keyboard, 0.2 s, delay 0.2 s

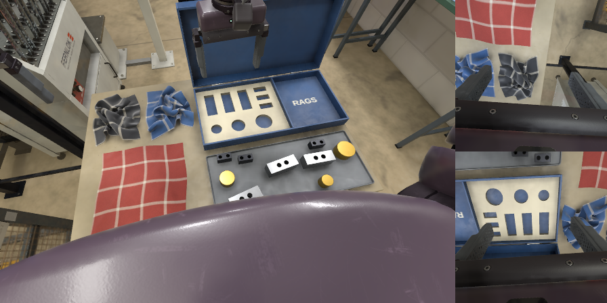R 7 287 357, 0 100 0, -97 0 -25, 110. L -412 280 250, 0 100 0, -98 0 -20, 110. Base. Head -11 63. Camera 575, 0 89 45, 100 0 0

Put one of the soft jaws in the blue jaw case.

R> d12 f14 s10 q7 x11
